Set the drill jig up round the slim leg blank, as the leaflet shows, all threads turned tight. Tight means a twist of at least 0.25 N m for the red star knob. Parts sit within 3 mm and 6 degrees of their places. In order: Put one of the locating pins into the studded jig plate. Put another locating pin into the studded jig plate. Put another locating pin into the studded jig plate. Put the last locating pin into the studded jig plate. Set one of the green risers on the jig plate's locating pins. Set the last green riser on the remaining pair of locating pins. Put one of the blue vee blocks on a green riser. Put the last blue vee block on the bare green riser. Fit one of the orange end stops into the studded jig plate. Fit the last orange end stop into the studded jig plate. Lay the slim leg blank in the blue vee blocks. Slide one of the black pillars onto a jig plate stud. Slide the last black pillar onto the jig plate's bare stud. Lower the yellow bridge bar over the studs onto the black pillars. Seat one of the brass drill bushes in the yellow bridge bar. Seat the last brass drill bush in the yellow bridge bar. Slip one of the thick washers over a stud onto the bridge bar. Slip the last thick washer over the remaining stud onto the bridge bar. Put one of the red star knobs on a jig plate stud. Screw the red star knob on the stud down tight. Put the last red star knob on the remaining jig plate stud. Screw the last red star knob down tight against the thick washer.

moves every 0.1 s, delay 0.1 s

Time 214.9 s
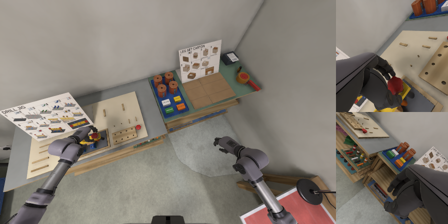C566 R578686272500600500443500582022t515529624i522566626m505565625r489540566l473538560e610627174 L371694291500600499508499400045t515483624i523423625m505423625r489460566l473462560e378623189 E500566

L500500501501444501500
L499500502500444501500
L499500501500443501500
L500500501500444501500
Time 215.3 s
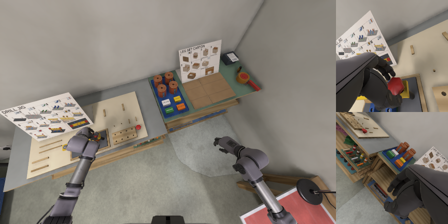C566 R578686272500600500443500582022t515529624i522566626m505565625r489540566l473538560e610627174 L371694291501600500577499436045t515483624i523423625m505423625r489460566l473462560e397641193 E500566

L500500500499443501500
L500499500499444501500
L500499500499444501500
L500499500499452500500i500503500m500503500
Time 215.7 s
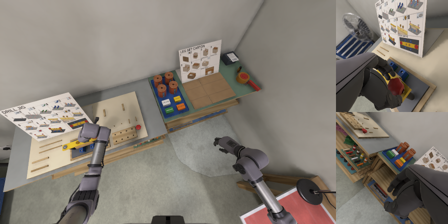C566 R579686272500600500443500582022t515529624i522566626m505565625r489540566l473538560e610627174 L371694291500600501599499511046t514484624i523423625m505423625r489460566l473462560e412648213 E500566

L500499500499468500500i500505500m500505500
L500499499499485500500m500505500
Li500505500m500505500
L500500500t501498500i500501500m500501500
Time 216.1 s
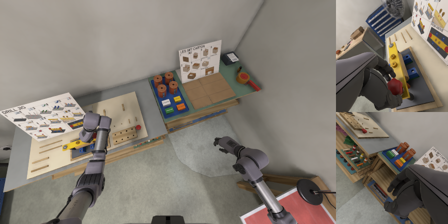C566 R578686272500600500443500582022t515529624i522566626m505565625r489540566l473538560e610627174 L371694291500600501583500556041t515484624i523427625m505427625r489460566l473462560e415647226 E500566

Lt501487498i500505499m500505498r500500499l500500499
Lt500497500i500502500m500502500r500500501l500499500
Lt500498500i500501500m500501500l500500501
Lt501487498i500506499m500505499r500500499l500500499
